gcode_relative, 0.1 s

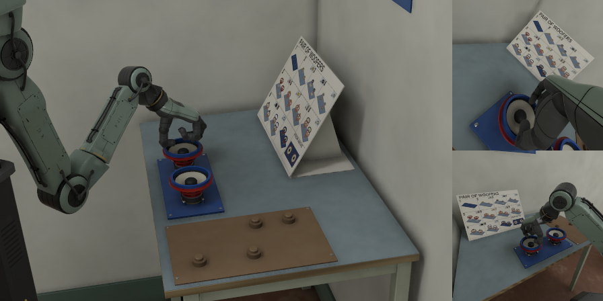R 560 -147 82, -1 0 -100, 73 -69 -1, 26, tips 22 25 128, 22 88 131, 8 52 89, -13 48 80. Base. Camera -947 -1022 999, 79 39 -48, 42 -91 -5

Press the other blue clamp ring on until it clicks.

G91 G1 X0.1 Y0.0 Z-4.1 A0.0 B0.0 C0.0 S26.2
